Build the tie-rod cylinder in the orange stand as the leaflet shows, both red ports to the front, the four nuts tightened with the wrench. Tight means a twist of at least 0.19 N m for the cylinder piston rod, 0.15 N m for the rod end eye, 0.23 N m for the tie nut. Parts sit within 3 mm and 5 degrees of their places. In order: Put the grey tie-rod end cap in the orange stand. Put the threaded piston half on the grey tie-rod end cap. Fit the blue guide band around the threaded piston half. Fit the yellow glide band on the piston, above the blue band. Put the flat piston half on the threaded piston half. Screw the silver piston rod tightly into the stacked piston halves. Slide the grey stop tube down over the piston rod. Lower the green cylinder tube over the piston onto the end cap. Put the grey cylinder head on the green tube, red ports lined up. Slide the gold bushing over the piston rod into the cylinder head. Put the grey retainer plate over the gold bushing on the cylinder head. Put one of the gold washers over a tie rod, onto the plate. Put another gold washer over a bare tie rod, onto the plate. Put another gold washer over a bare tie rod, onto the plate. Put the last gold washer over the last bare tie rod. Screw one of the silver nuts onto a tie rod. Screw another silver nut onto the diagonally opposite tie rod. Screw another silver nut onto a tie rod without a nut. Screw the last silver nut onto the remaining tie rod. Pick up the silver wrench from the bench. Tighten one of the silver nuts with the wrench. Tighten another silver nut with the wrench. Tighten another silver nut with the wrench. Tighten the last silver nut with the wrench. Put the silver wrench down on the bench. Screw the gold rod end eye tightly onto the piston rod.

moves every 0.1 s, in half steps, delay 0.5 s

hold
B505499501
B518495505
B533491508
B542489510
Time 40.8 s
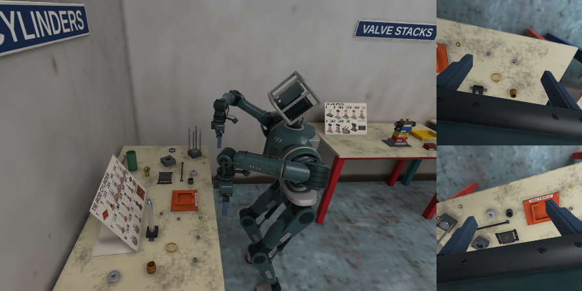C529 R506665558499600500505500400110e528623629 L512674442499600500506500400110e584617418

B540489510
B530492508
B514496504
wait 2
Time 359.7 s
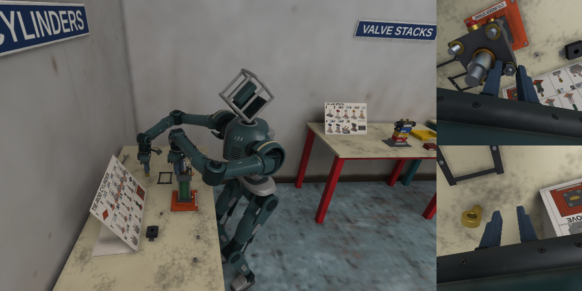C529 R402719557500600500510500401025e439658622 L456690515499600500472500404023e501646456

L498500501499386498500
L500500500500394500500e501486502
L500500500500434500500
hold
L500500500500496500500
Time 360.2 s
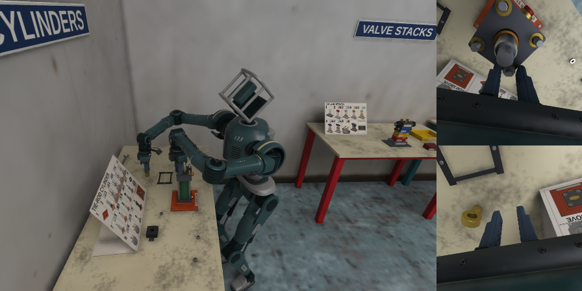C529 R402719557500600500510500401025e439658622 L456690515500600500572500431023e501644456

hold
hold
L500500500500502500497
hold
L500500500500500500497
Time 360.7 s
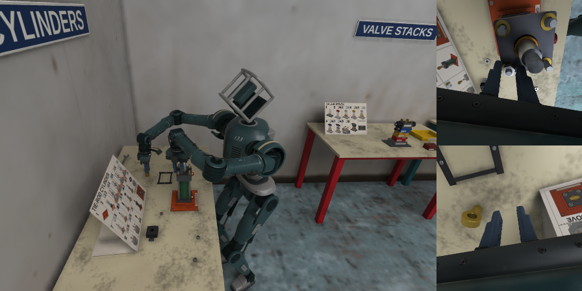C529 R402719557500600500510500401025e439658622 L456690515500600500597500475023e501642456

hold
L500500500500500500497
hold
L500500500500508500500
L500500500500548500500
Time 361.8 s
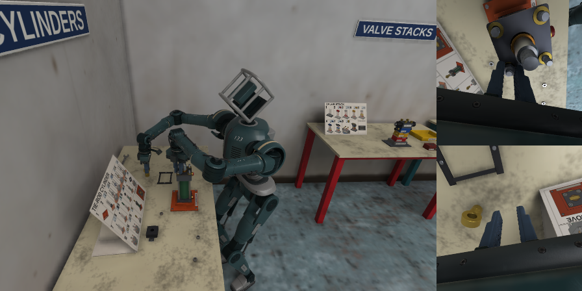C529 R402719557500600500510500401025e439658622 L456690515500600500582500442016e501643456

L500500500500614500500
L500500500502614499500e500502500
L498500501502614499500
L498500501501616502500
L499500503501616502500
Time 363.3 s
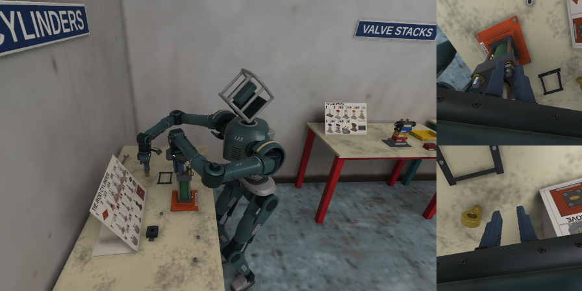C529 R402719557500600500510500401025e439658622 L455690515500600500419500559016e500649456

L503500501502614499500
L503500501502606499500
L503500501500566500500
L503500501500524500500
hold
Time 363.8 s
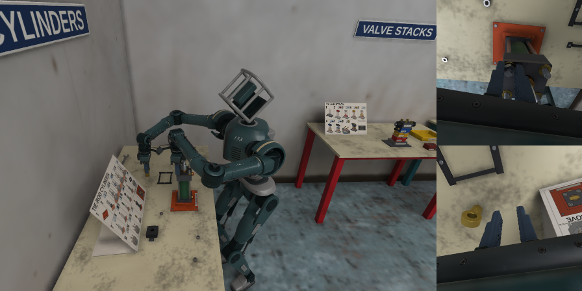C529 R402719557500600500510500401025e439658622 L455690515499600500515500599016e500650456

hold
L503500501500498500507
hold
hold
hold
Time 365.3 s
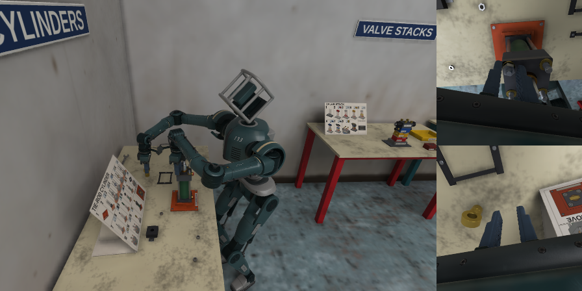C529 R402719557500600500510500401025e439659622 L455690515500600500498500600023e500650456

L500500500499386498500
L502500499500386500500
L502500499500386500500e503492497
L500500500499386498500
L500500500499386498500
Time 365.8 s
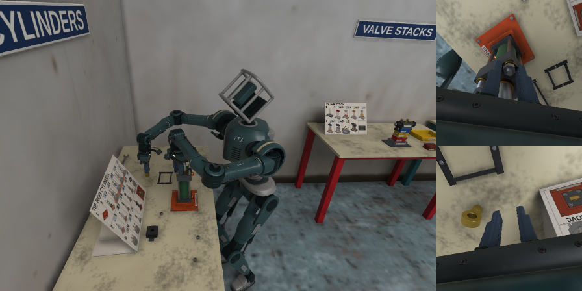C529 R402719557500600500510500401025e439658622 L456690515500600501410500544023e501649456

L500500500499384498500
L500500500500384500500e502488499
L501500502498386501500
L501498502499386498500
L501500502500386500500
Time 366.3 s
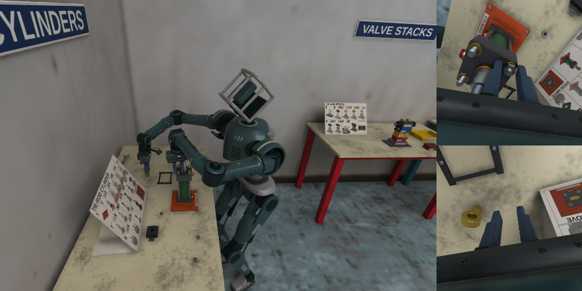C529 R402719557500600500510500401025e439658622 L456690515500600501419500441023e501647456

L501500502500386500500
L500500500500386500500e502490499
L498500501500384500500
L498500501500384500500
L500500500499394498500
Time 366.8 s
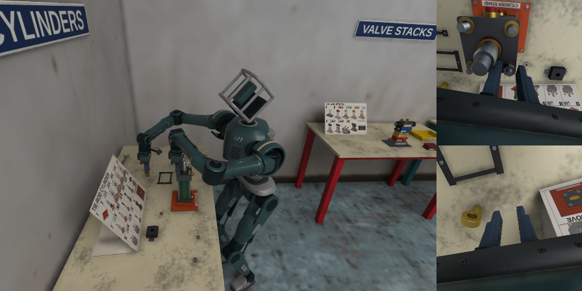C529 R402719557500600500510500401025e439658622 L456690515500600500515500401023e501645456

L500500500500434500500
hold
L500500500500496500500
hold
hold
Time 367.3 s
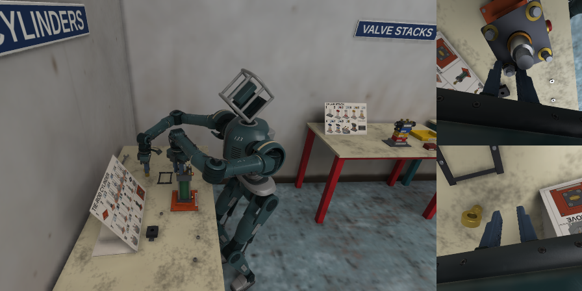C529 R402719557500600500510500401025e439658622 L456690515500600500590500457023e501644456

L500500500500502500497
hold
L500500500500500500497
hold
L500500500500500500497
hold
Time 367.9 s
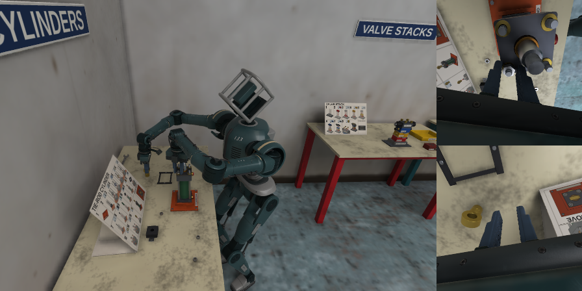C529 R402719557500600500510500401025e439658622 L456690515500600500597500475023e501644456

L500500500500508500500
L502500499500548500500e500498500
L502500499500592500500
L502500499500612500500
L500500500502614499500e501506497
L500500500502614499500
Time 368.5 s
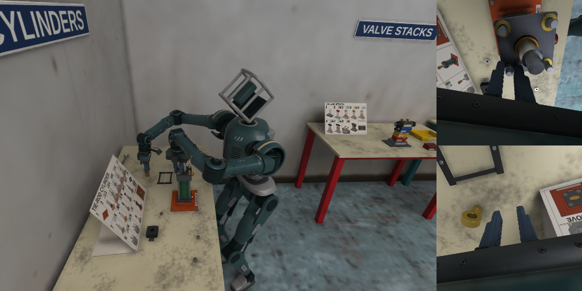C529 R402719557500600500510500401025e439658622 L456690515500600500597500474016e501644456

L500500500501614502500
L500500500501614502500
L500500500500614500500
L500500500500616500500e500502500
L498500501500616500500
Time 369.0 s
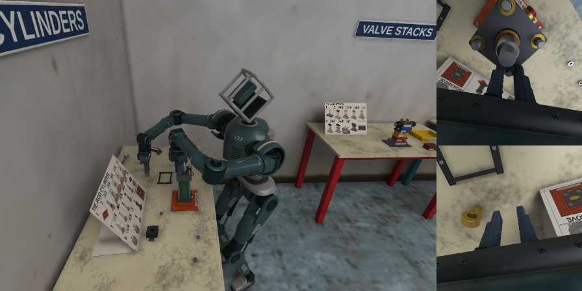C529 R402719557500600500510500401025e439658622 L456690515500600500540500409016e501645456

L498500501502614499500
L499500503502614499500
L499500503501614502500e500500500
L499500503501614502500
L499500503502616499500
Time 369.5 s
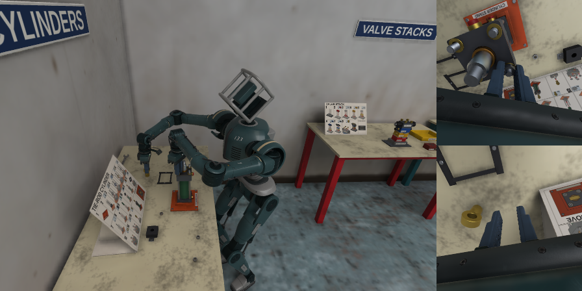C529 R402719557500600500510500401025e439658622 L456690515500600500437500422016e501647456

L499500503502616499500
L502500504501614502500
L502500504501614502500e500502500
L502500504502616499500
L502500504502616499500
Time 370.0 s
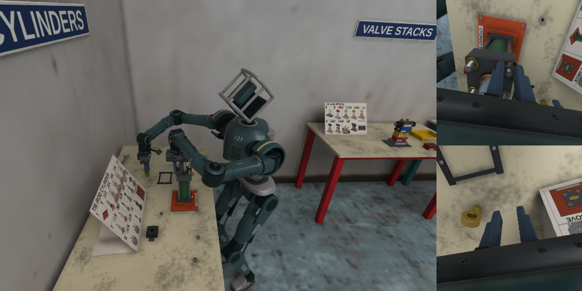C529 R402719557500600500510500401025e439658622 L456690515500600500400500508016e501648456

L502500504502614499500e500502500
L502500504500614500500
L503500503500614500500
L503500501502608499500
L503500501502566499500
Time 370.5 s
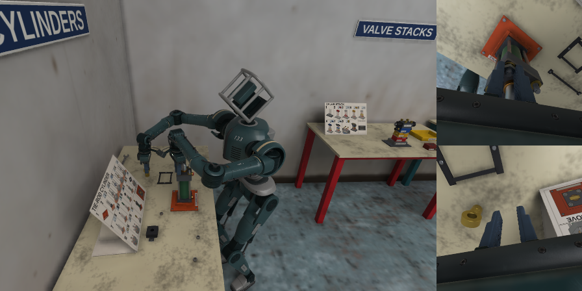C529 R402719557500600500510500401025e439658622 L455690515500600500472500596016e500650456

L503500501502522499500
hold
L503500501500500500500
L503500501500500500507
hold
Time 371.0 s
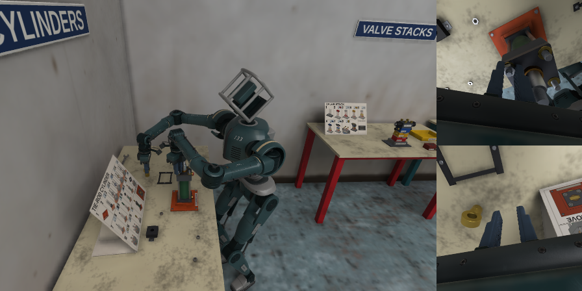C529 R402719557500600500510500401025e439658622 L455691515500600500562500578016e500651457

hold
hold
L499500498500490500500
L499500498500450500500e500494500
L499500498500408500500
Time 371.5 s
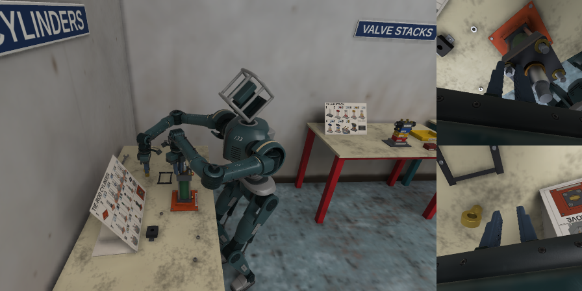C529 R402719557500600500510500401025e439658622 L456691515500600500570500571023e500651457

L500500500500390500500
L500500500499386498500e499492503
L500500500499386498500
L499500498500386500500
L499500498500384500500
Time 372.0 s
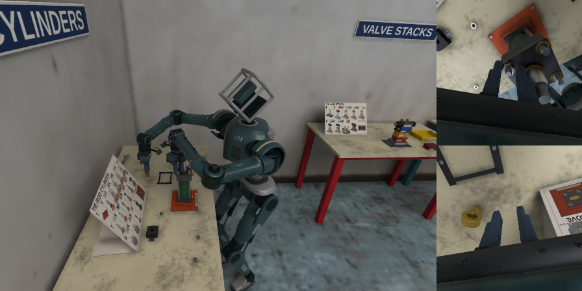C529 R402719557500600500510500401025e439658622 L456691515500600500549500587023e500651456

L500500500500384500500e500494500
L500500500499386498500
L502500499499386498500
L502500499500386500500e503492497
L502500499500386500500
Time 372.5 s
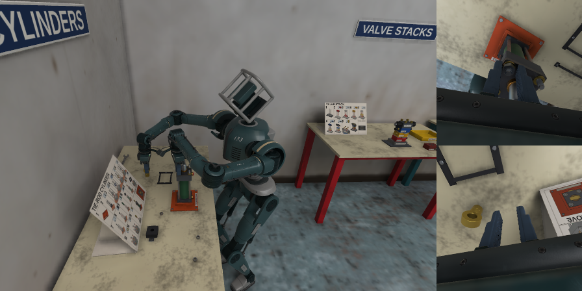C529 R402719557500600500510500401025e439658622 L455691515500600501446499584023e500650456

L500500500499386498500
L500500500499386498500
L501500502499386498500e502488499
L501500502500384500500
L500498500498384501500
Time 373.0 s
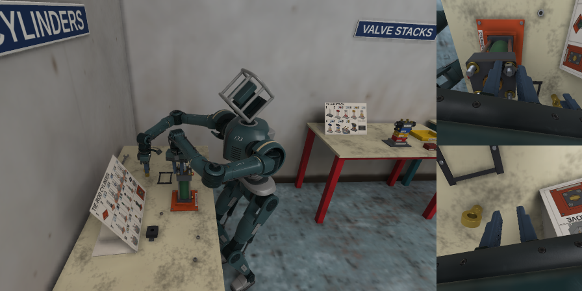C529 R402719557500600500510500401025e439658622 L456691515500600501400500502023e501649456

L500500500499386498500
L501500502500386500500
L501500502500386500500e502490499
L500500500500386500500
L500500500500384500500
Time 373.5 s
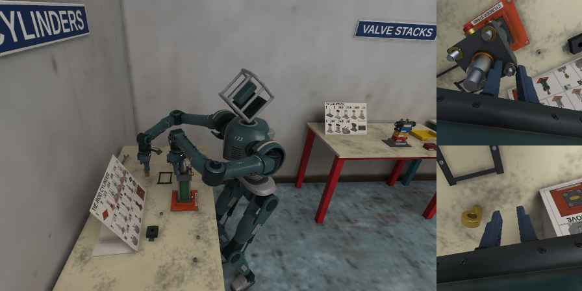C529 R402719557500600500510500401025e439658622 L456691515500600501452500412023e501647456

L498500501500384500500
L498500501500394500500e501488502
L500500500500434500500
hold
L500500500
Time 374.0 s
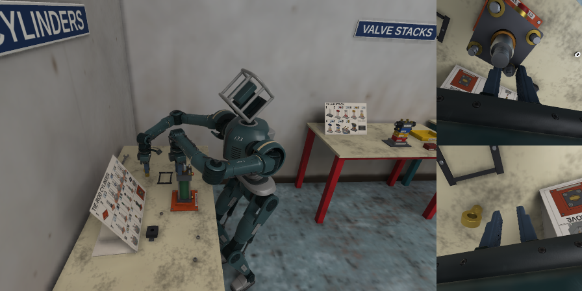C529 R402719557500600500510500401025e439658622 L456691515500600500555500417023e501645456

L500500500500500500500
hold
hold
L500500500500500500497
hold
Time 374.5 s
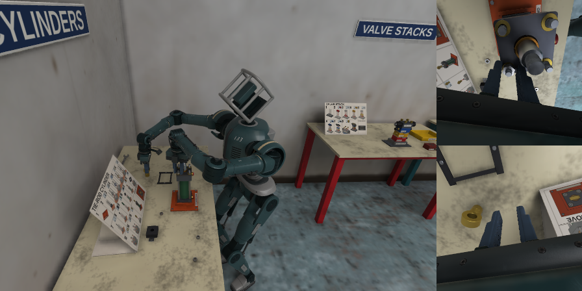C529 R402719557500600500510500401025e439658622 L456690515499600500597501476023e501643456

hold
L500500500500500500497
hold
L500500500500500500497
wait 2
L500500500499508498496
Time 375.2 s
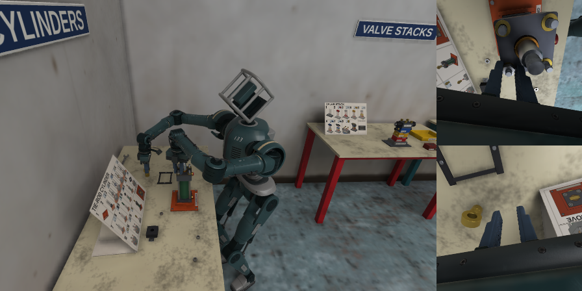C529 R402719557500600500510500401025e439658622 L456690515499600500597501476020e501643456

L502500499500546500509
L502500499500586500500
L502500499500604500500
L500500500500608500500e501504497
L500500500500608500500
L500500500500608500500
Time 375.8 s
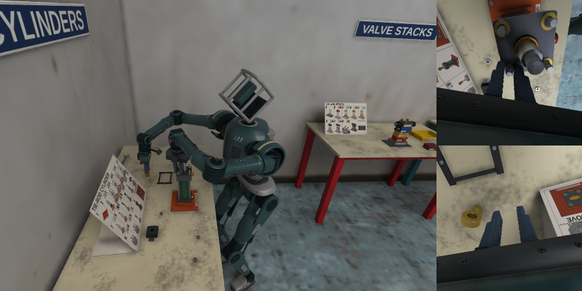C529 R402719557500600500510500401025e439658622 L456691515500600500595500469016e501643456

L500500500502608499500
L500500500502608499500
L500500500500608500500e500502500
L500500500501608502500
L500500500501608502500
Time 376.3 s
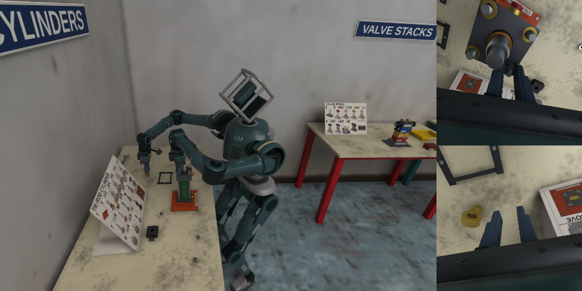C529 R402719557500600500510500401025e439658622 L456691515499600500516500401017e501646456

L498500501500608500500
L499500503500608500500e500500500
L499500503500608500500
L499500503502610499500
L499500503502608499500
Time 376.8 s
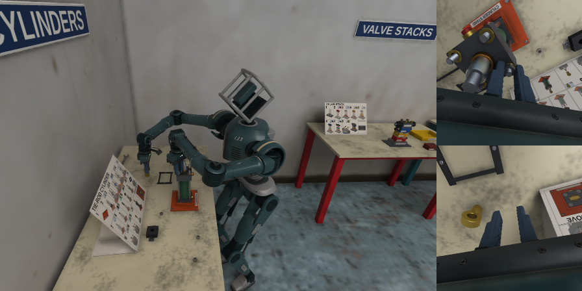C529 R402719557500600500510500401025e439658622 L456691515499600500431500428017e501647455

L501500502503608501500
L501500502501608502500e500500500
L501500502500608500500
L501500502500608500500
L502500504502608499500
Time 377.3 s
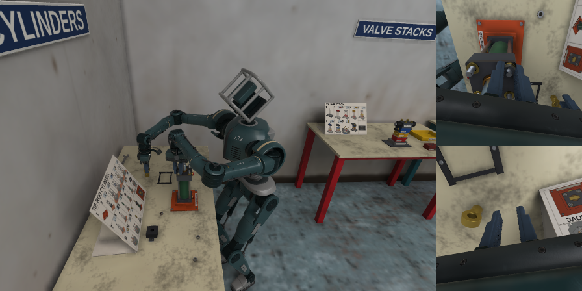C529 R402719557500600500510500401025e439658622 L455691515500600500405500532017e500649456

L501500502500602500500e500502500
L501500502500564500500
L501500502500524500509
hold
hold
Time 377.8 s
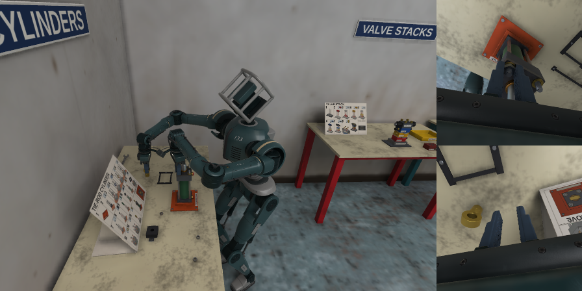C529 R402719557500600500510500401025e439658622 L455691515500600500478500598017e500650456

hold
hold
L498500501502500499510
L498500501502500499507
L500500500
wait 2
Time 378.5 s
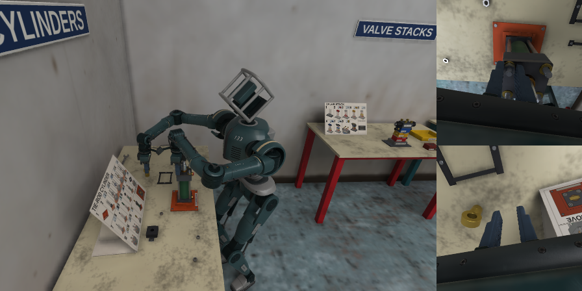C529 R402719557500600500510500401025e439658622 L456691515500600500507500600018e500650457

hold
R515504470500508500508 L500474496500498500500e505474496
R532510437500514500500 L504448488500496500500e511446491
R544512414500518500500 L514452455500490500500e527458467
R547514406500522500500 L524470423500484500500e543482443
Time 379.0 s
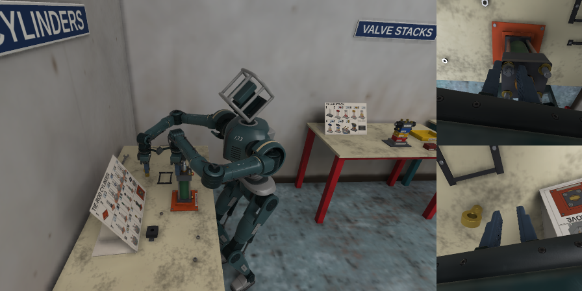C529 R402719557500600500510500401025e439658622 L455691515500600500507500600025e500650457

R550516401500522500500 L530486405500480500500e554498432
R550514401500522500500 L532498400500480500500e560508431
R550514403500522500500 L534508399500480500500e567512433
R550514403500522500500 L534518399499480498500e570516438
R550516403500522500500 L534528399499480498500e572522444
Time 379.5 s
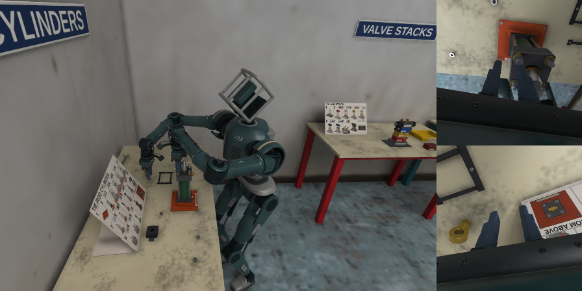C529 R409721543500600500499500400033e437659614 L458682509500600500501500600025e503643453

R548518404500522500500 L531536403499478498500e574524449
R547524406498522501500 L530542405500478500500e570522460
R544530414498522501500e526516417 L529548410498480501500
R530540442498514501500 L528554412497480499500
R513544473498508501500 L529556414500480500500
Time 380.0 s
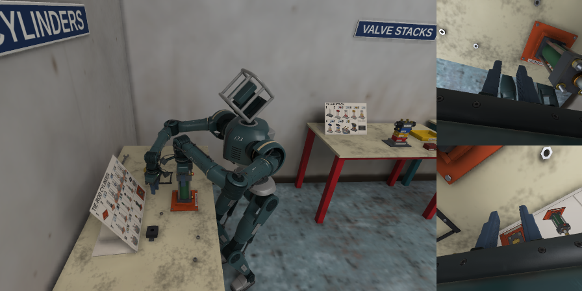C529 R425725513500600501475501403033e436663586 L468685478500600501480499598025e525646432

R502532495 L528562417500480500500
L526564417500480500500
R500500500 L526564417500478500500
L525562420498480501500
L521556432498484501500
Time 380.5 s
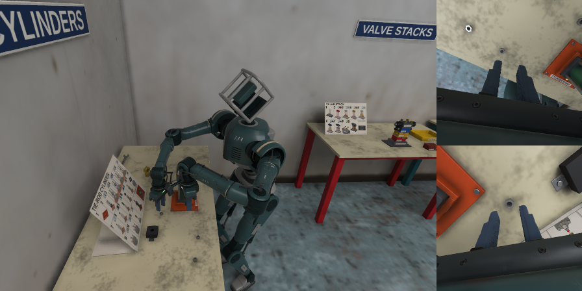C529 R434734495500600500461500408033e442667569 L475697456500600500463500593025e540651424

L516544450499486498500
L510524472
L502506490498498501500
hold
hold
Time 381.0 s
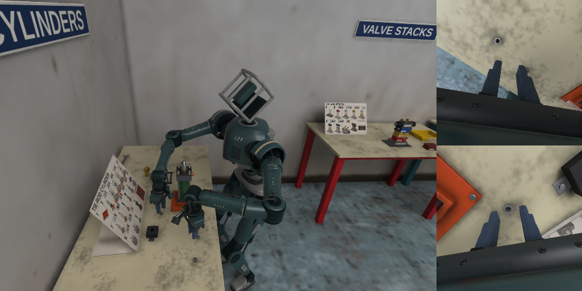C529 R434736494500600500460500408033e443669568 L483716432500600500445500583025e558660420

hold
hold
R500504500500478500500
R501508502500456500500
R501510502500446500500
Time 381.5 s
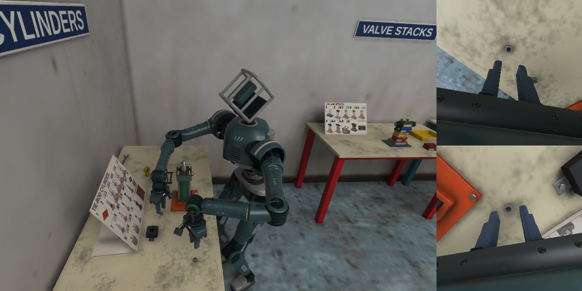C529 R434736494500600500460500408033e443669568 L484719428500600500442500581025e559660420

R499510503502442499500
R499514503502444499500
R501516502499450498500
R500524500500468500500
R500528500
R502520499500498500500 L500502500
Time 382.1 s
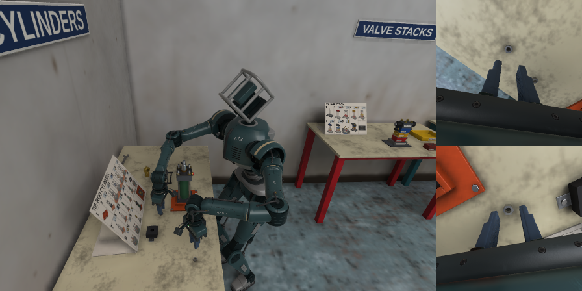C529 R434738495500600500497500400033e443669568 L484718428500600500442500581025e559660420

hold
hold
hold
R500504500500500500497
hold
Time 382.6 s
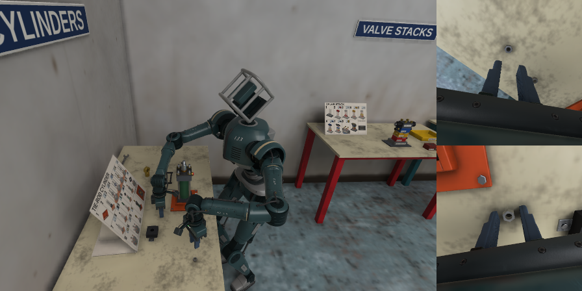C529 R434743495500600501522501402033e444672567 L484719428500600500442500581025e559660420

R500504500500502500497
hold
R500504500499500498497
hold
R500504500500500500497
hold
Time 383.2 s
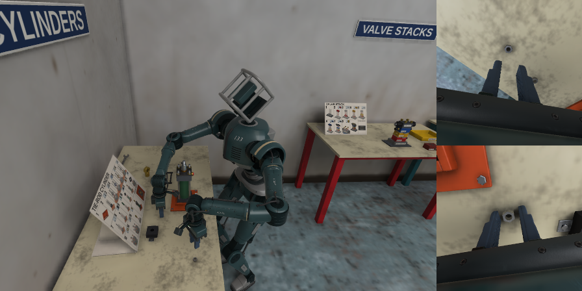C529 R434743495500600500522500402027e444672567 L484719428500600500442500581025e559660420

R500504500500500500497
hold
R500504500500500500497
hold
R500504500500500500497
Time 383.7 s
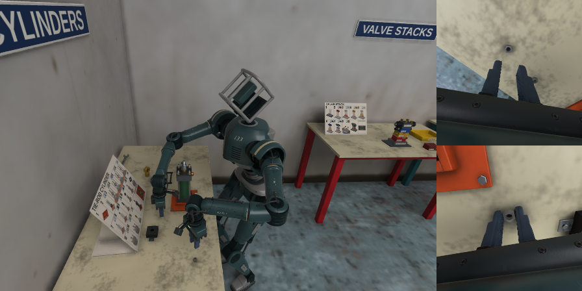C529 R434743495500600501522501402021e444672567 L484719428500600500442500581025e559660420

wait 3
R500474500499496498500
R500442500499490498500
R501412502500480500500
R502396504501472502500
R505388507500470500500
